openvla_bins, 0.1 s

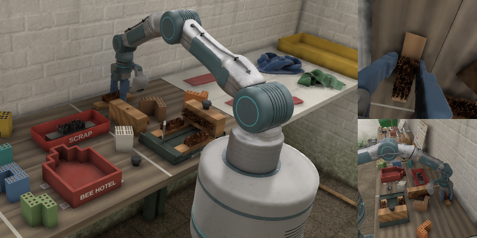R -238 -81 1812, -11 87 47, 69 41 -59, 46. Base. Camera 843, 11 -87 -48

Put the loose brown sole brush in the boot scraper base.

128 128 128 128 128 128 78 128 128 128
